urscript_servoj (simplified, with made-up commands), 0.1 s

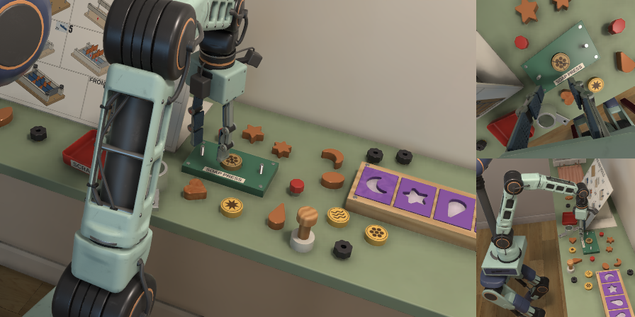R joints -8 15 8 100 -2 65 26, 474 116 1008, 0 0 -100, -16 -99 0, 56. Torso joints 293. Camera -412 -400 1794, 70 36 -62, 51 -85 9
servoj([-0.1356, 0.2678, 0.1407, 1.7427, -0.0379, 1.1357, 0.4507])
rq_move(152)
set_torso([0.293])

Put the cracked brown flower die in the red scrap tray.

servoj([-0.0593, 0.3386, 0.1618, 1.6560, -0.0564, 1.1544, 0.1104])
